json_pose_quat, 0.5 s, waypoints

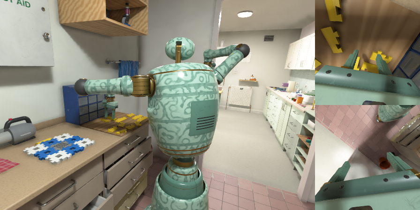R 326 -467 328, 0 0 -100, 0 100 0, 110. L 518 289 58, 5 3 -100, 79 61 6, 53. Base. Camera -662 593 445, 83 -50 -24, -51 -86 4
{"right": {"position": [0.326, -0.467, 0.328], "rotation": [0.000, 0.000, -1.000, 0.001], "gripper": 0.110}, "left": {"position": [0.518, 0.289, 0.058], "rotation": [0.013, 0.443, 0.896, 0.026], "gripper": 0.053}, "base": [0.000, 0.000, 0.000]}

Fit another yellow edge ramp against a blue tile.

{"right": {"rotation": [0.000, 0.000, -1.000, 0.000]}, "left": {"position": [0.590, 0.108, 0.058], "rotation": [0.026, 0.440, 0.896, 0.056]}}
